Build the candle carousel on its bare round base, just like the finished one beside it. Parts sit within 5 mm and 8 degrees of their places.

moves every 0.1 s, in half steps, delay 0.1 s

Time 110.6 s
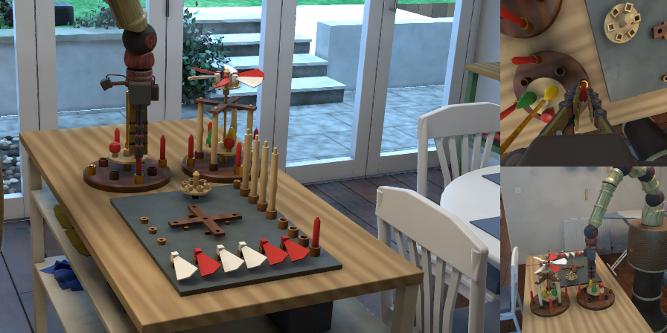C520 R436663731500600500518500402012e398508682

R501512496
R499518496
R498522498
R498526498
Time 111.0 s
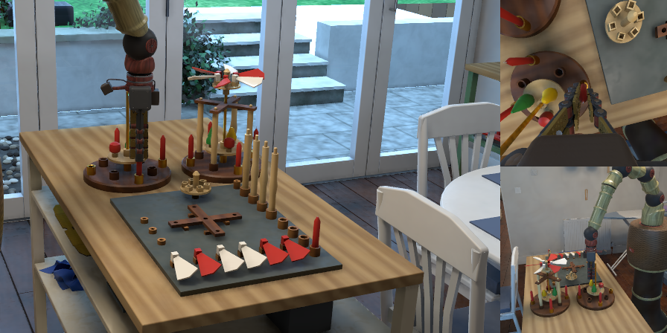C520 R437666731500600500518500402012e399510683

R498526498
R498520498
R498508498
R499504496
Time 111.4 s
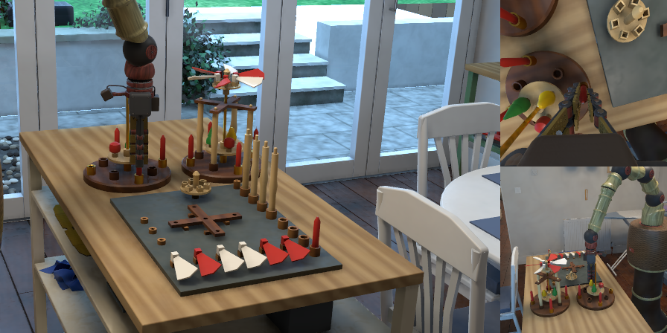C520 R437669731500600500518499402012e400513684

R498500498
hold
Re514496513
hold
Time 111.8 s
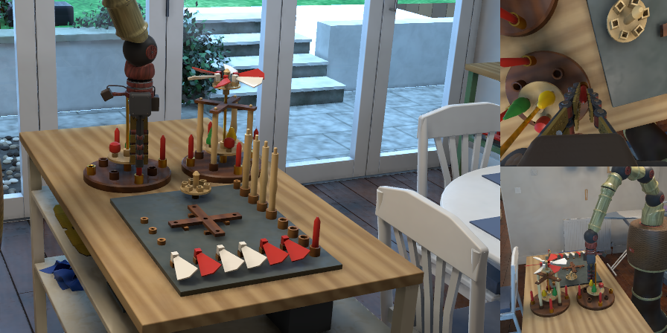C520 R437669731500600499518499402012e400513684

hold
hold
R498500498502500498515
R498502498
hold
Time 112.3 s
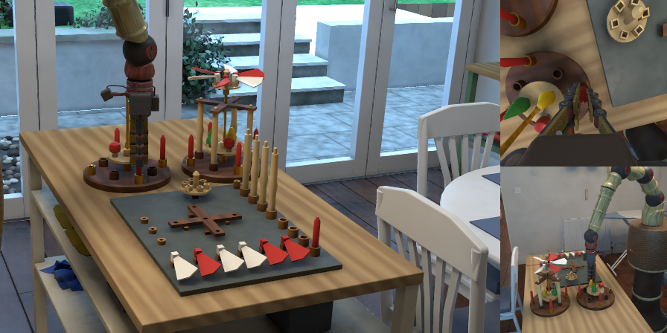C520 R437669731500600500518500402012e400512685

hold
hold
R499490496
R499468496
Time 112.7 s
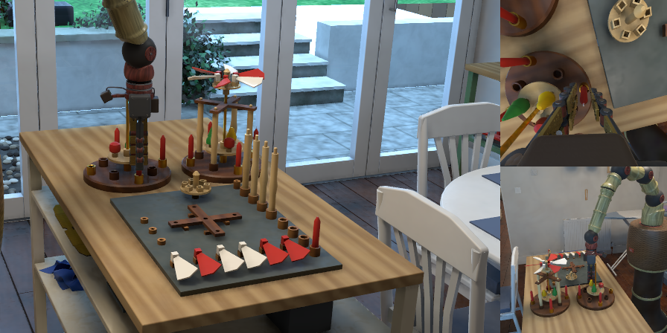C520 R437670731501600500518500402027e401513685

R499444496
R498426498
R501422494
R520426482500502502500
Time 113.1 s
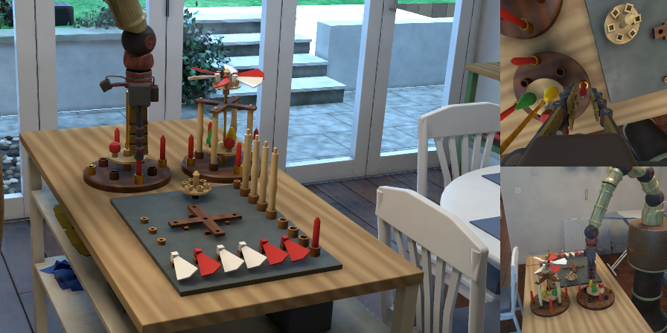C520 R437661731501600501518500402027e398506682

R543434462500506502500
R565448442500510502500
R578460429500512500500
R584470422498512500500
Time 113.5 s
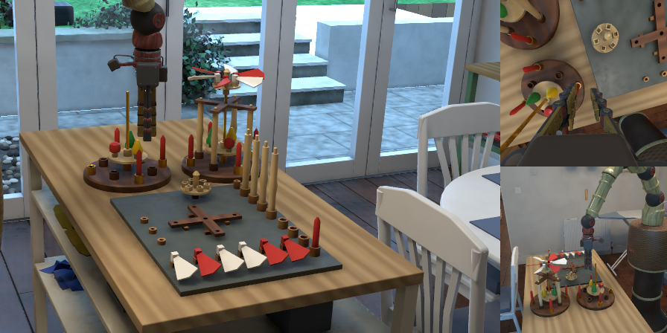C520 R444648724500600501514501401027e399498674

R586476422498512500500
R586482422498512500500
R586484422500514500500
R588486420500514500500
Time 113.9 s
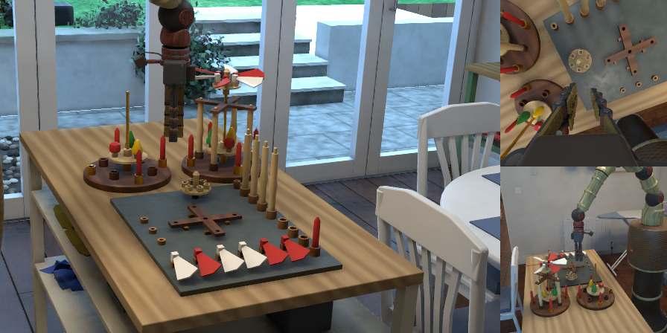C520 R462644709500600500506500400027e407496664

R588488420500512498500
R586492420498512498500
R584492420498514500500
R588494420498514500500
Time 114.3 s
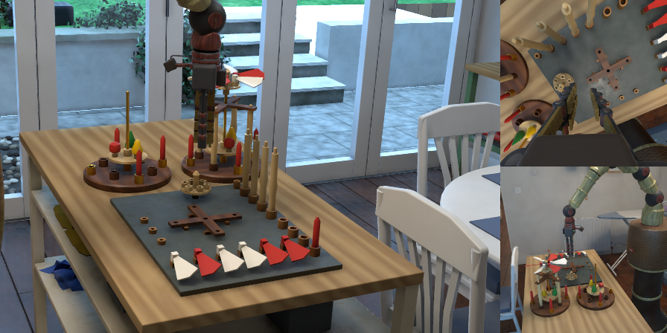C520 R480642694500600501497501400027e416498655

R588496420500512498500
R586500422500512498500
R586500422498514498500
R586502422498514500500
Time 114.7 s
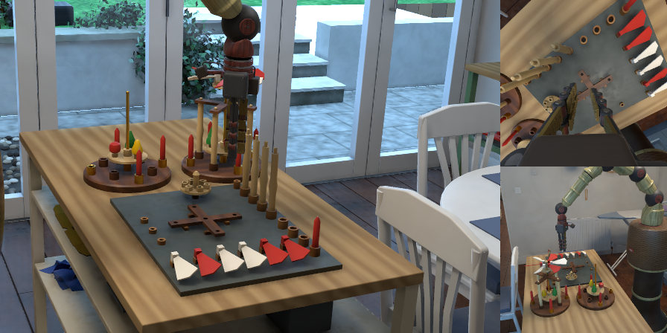C520 R499642678500600501487501401027e425503646

R586504422498512500500
R585506424500512498500
R585510424500512498500
R583514423498514498500
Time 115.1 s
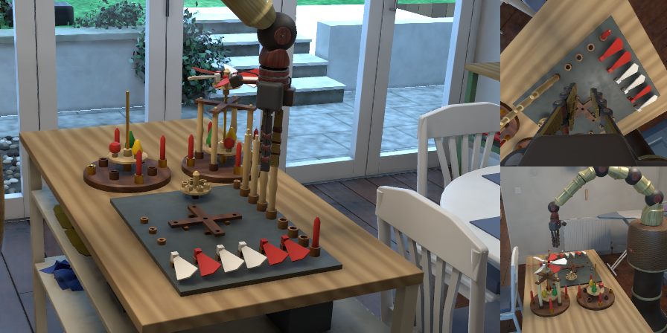C520 R517643662499600500478500402027e435513638

R583518425498512498500
R578526431498512498500
R570532437500510498500
R546540455500508498500
